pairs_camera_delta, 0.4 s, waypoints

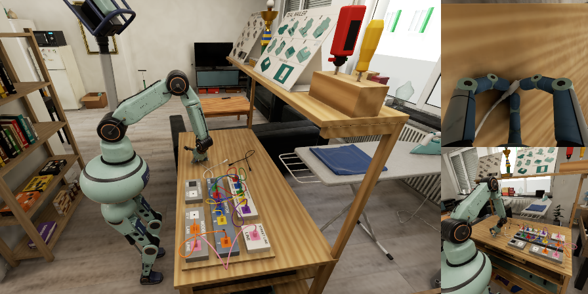R -152 80 1362, -25 42 87, 64 -61 47, 21, tips 0 -18 132, 16 9 133, -16 10 132. Base. Camera 1580, 0 -87 -50

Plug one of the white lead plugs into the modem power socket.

position x=+1 y=+2 z=+2 rotation rx=+0.4 ry=+0.1 rz=-0.2 grip=-13 thumb thumb_x=+0 thumb_y=+6 thumb_z=+0 index index_x=-7 index_y=-5 index_z=+0 middle middle_x=+6 middle_y=-4 middle_z=+0 | base forward=+0 left=+0 turn_left=+0.0
